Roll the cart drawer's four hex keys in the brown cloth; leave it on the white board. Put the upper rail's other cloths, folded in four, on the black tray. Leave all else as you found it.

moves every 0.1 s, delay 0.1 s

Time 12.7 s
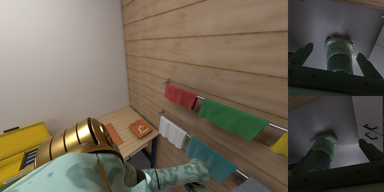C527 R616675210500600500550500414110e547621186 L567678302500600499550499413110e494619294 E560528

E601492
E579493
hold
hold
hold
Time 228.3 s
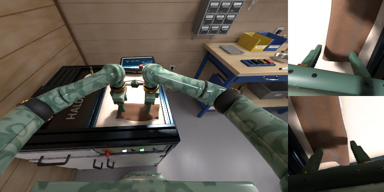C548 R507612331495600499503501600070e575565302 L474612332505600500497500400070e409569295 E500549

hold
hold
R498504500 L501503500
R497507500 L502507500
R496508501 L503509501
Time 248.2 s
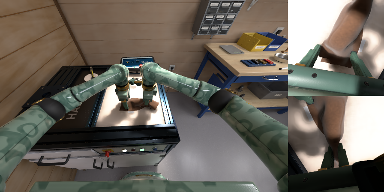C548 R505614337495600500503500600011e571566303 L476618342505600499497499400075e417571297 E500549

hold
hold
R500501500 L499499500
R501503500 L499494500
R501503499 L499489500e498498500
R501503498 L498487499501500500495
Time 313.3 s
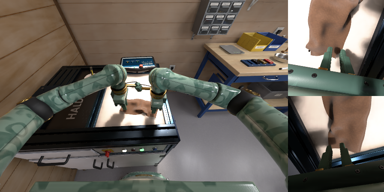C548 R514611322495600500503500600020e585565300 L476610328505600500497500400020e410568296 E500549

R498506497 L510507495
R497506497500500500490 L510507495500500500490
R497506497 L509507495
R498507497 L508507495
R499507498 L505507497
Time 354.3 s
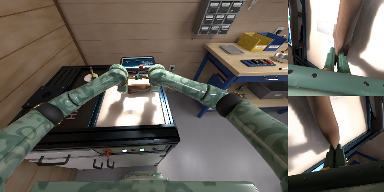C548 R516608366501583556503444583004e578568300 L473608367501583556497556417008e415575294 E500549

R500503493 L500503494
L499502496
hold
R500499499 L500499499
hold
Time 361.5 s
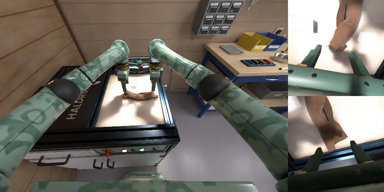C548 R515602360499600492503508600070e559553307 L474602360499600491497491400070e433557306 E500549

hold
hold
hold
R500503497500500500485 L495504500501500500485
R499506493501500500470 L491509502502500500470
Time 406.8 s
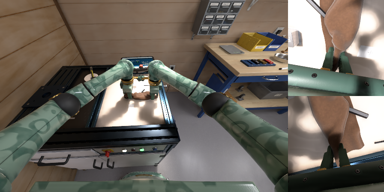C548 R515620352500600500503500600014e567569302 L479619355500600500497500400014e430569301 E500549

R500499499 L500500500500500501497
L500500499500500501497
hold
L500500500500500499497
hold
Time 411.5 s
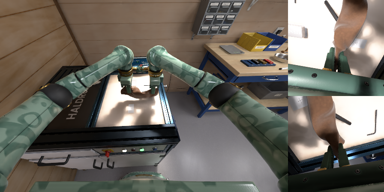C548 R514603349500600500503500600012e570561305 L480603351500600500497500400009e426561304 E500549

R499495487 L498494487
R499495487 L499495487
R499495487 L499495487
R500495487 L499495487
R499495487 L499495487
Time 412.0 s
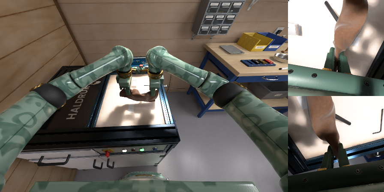C548 R514601343500600500503500600012e574560304 L479601345500600500496500400009e421560303 E500549

R499496487 L499495487e494500498
R499496487 L498495488
R499495487 L499495487
R499495487 L499495487
R499495487 L498496488
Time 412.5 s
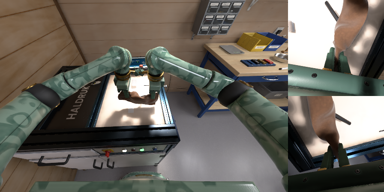C548 R513599336500600500503500600012e577558304 L479598338500600500496500400009e417559302 E500549

R499497492 L499497492
hold
hold
hold
hold
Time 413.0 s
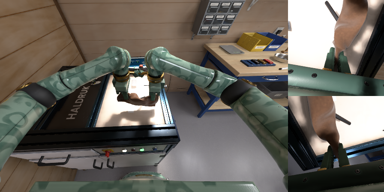C548 R513598333500600500503500600012e578557304 L478597335500600500497500400009e415558302 E500549

hold
hold
hold
hold
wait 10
R500499492499500500500 L500499492
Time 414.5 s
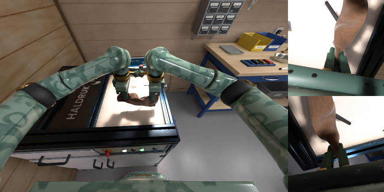C548 R513598333500600500503500600012e578557304 L478597335500600500496500400009e415558302 E500549

R500500485498500500500 L500499485499500500500
R500499482498500500500 L500499482497500500500
R499499482498500500500 L500499482497500500500
R500500483497500500500 L500499483498500500500
R500499483497500500500 L499499483498500500500
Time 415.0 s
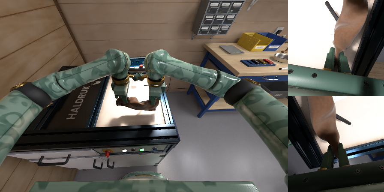C548 R512598325500600497503503600012e580556304 L478597327500600497497497400009e412557301 E500549

R500499482497500500500 L499499483497500500500
R499500483 L500500483497500500500e497501499
R499503490497500500500 L500503490497500500500e499504499
R500506497496500500500 L500506497497500500500e501505499
R500507500497500500500 L500507500497500500500e503505499
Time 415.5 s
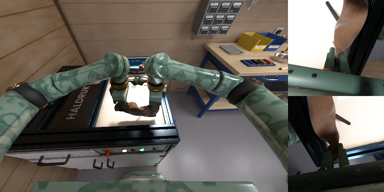C548 R512598318500600492503508600012e582555304 L478598320500600492497492400009e410556301 E500549

R500507501497500500500 L500506500497500500500
R500506500497500500500 L500506500497500500500
R500506500497500500500e498509498 L500507501497500500500
R500506503e498509498 L500506503
R500506505 L500505504
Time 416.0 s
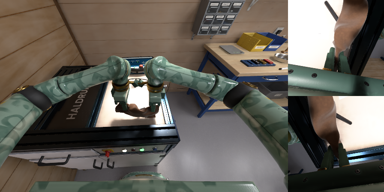C548 R512603319500599486503514599012e580559303 L478603320500599486497486401009e411559300 E500549

R500506505 L501505505
R501506505 L501506505
R501505506 L500506505
R500505506 L500505506
R500505505 L500505506
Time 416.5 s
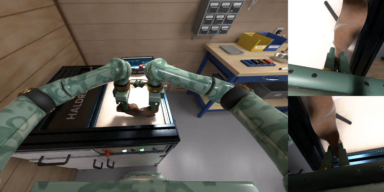C548 R512606322500599486503514599012e579561303 L478606323500599486497486401009e413562300 E500549

R500505505 L500505505
R500505505 L500505505
R500505505 L500505505
R500503503
hold
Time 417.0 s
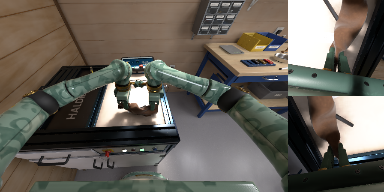C548 R513609325500599486503514599012e578564302 L478609327500599486497486401009e415564300 E500549

hold
hold
hold
hold
hold
hold
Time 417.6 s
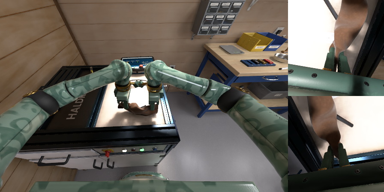C548 R512609325500599486503514599012e578564302 L478609327500599486497486401009e415564300 E500549

hold
hold
hold
hold
hold
hold
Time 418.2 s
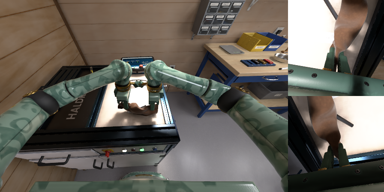C548 R512609325500599486503514599012e578564302 L478609327500599486497486401009e415564300 E500549

hold
hold
hold
hold
hold
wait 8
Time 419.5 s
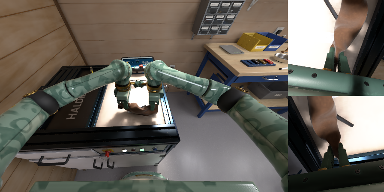C548 R512609325500599486503514599012e578564302 L478609327500599486497486401009e415564300 E500549

hold
hold
hold
hold
hold
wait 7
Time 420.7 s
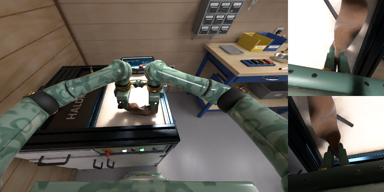C548 R512609325500599486503514599012e578564302 L478609327500599486497486401009e415564300 E500549

hold
hold
hold
hold
hold
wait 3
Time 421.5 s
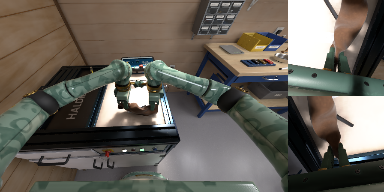C548 R512609325500599486503514599012e578564302 L478609327500599486497486401009e415564300 E500549

R500495497498500501500 L500495497497500500500
R500491494496500501500 L500490494495500500500
R500489493495500500500 L500489493495500500500
R500489493495500500500 L500489492495500500500
R500489493495500500500 L500489493495500500500
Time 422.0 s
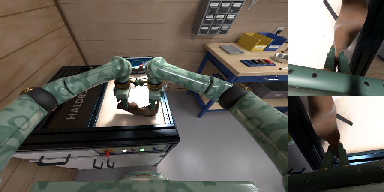C548 R512606323499598480503520598012e578561303 L478606324500598480497480402009e414561301 E500549

R500489493494500500500 L500489493494500500500
R500489492494500500500 L500489493494500500500
R500489492495500500500 L500489493495500500500
R500489493495500500500 L500489493495500500500
R500489493494500500500 L500489492494500500500
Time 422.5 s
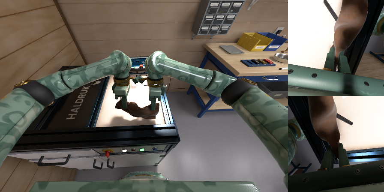C548 R512600319499596470503530595012e578556304 L478600321499595470497470405009e414556302 E500549

R500490493494500500500 L500489493494500500500
R500490494495500500500 L500490494495500500500
R500493496 L500493496
L500497498
R500499499
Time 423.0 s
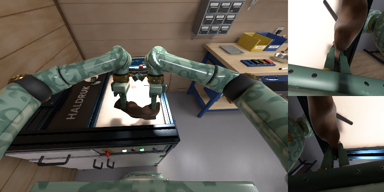C548 R512596316499593463503537593012e578552305 L478595318499593463497463407009e415551303 E500549

hold
hold
R500503501499500500500 L500502500499500500500e502505500
R500506502 L500506502
R500508502 L500508503
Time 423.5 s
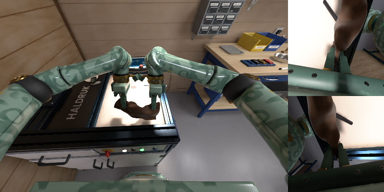C548 R512596317499592462503538592012e578552305 L478596318499593462497462408009e415552303 E500549

R500507502 L500507502
R500507502499500500500 L500506502499500500500
R500506503 L500506503
R500505505 L501505505
R500504508e496506499 L501504507
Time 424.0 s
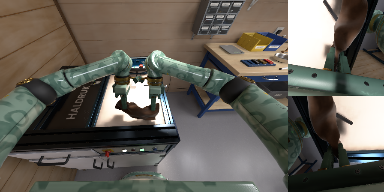C548 R512600318499592461503539592012e577555305 L478600320499592461497461408009e416555303 E500549

R500503508501500500500 L500503508501500500500
R500503508 L500503508
R500503509 L500503508
R501503509 L500503509
R501503508501500500500 L500503509501500500500
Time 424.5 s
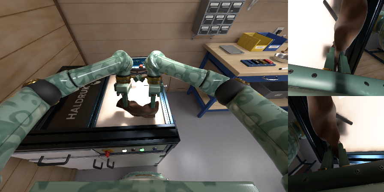C548 R512602323499592461503539592012e574557305 L478602324499592461497461408009e419556304 E500549

R500503508 L500502508
R500503508501500500500 L500502508
R500503509 L500503508501500500500
R500504509503500500500 L501504508503500500500
R500505508505500500500 L501505509505500500500
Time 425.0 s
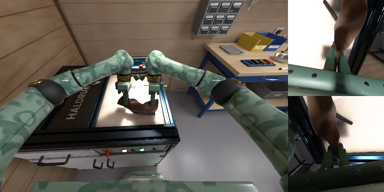C548 R513605328499593463503537593012e571557305 L478604330499593463497463407009e422557304 E500549

R500505508506500500500 L500505508506500500500
R501505508506500500500 L500505508506500500500
R500505509506500500500 L500505509505500499500
R500505508505500500500 L500505508505500499500e502510498
R500503504503500500500 L500503504
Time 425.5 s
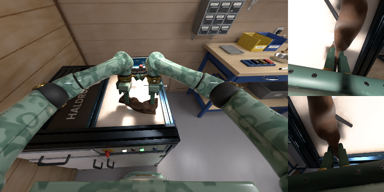C548 R513608333499596472503528596012e571560305 L478608335499596472497472404009e423560304 E500549

hold
hold
hold
R500500500
hold
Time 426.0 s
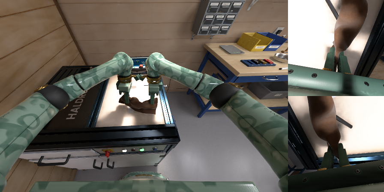C548 R513608334499597474503526597012e571561304 L478608336499597474497474403009e423561303 E500549

hold
hold
hold
hold
hold
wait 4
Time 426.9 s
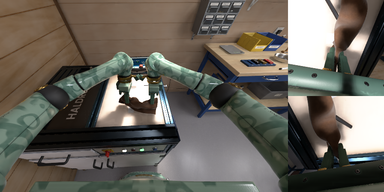C548 R513609334499597474503526597012e571561304 L478608336499597474497474403009e423561303 E500549

hold
hold
hold
hold
hold
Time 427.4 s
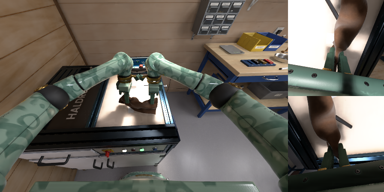C548 R513609334499597474503526597012e571561304 L478608336499597474497474403009e423561303 E500549

hold
hold
hold
hold
hold
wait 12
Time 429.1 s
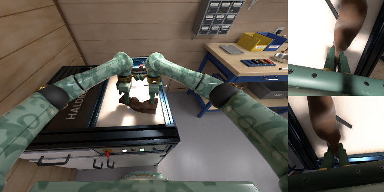C548 R513609334499597474503526597012e571561304 L478608336499597474497474403009e423561303 E500549

hold
hold
hold
hold
hold
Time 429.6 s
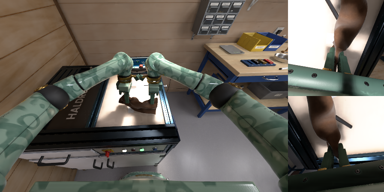C548 R513609334499597474503526597012e571561304 L478608336499597474497474403009e423561303 E500549

hold
hold
hold
hold
hold
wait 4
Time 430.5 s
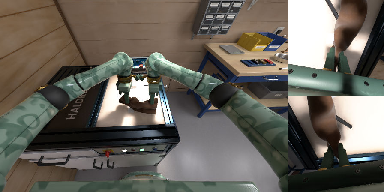C548 R513609334499597474503526597012e571561304 L478608336499597474497474403009e423561303 E500549

hold
hold
hold
hold
hold
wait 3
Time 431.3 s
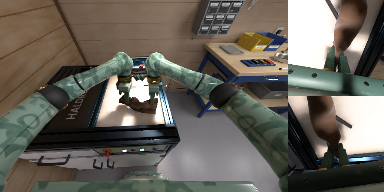C548 R513609334499597474503526597012e571561304 L478608336499597474497474403009e423561303 E500549

hold
R500501501503500500500 L500502501503500500500
R500504503505500500500 L500504503505500500500
R500505503506500500500 L501504503506500500500
R500504503507500500500 L500504504507500500500
